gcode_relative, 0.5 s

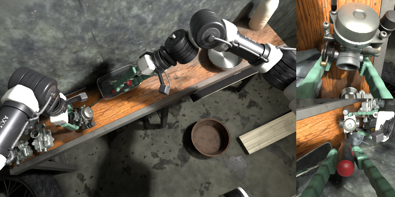R 744 90 169, 15 79 -60, -7 61 79, 26. L 760 321 30, 0 4 -100, -98 19 1, 42. Camera 421 102 805, 35 -11 -93, -42 -91 -5

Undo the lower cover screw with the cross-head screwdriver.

T1 G91 G1 X0.1 Y-0.2 Z0.4 A-5.8 B-17.2 C14.2 S0.3
T2 G91 G1 X0.0 Y0.1 Z0.0 A0.0 B0.0 C0.0 S33.3
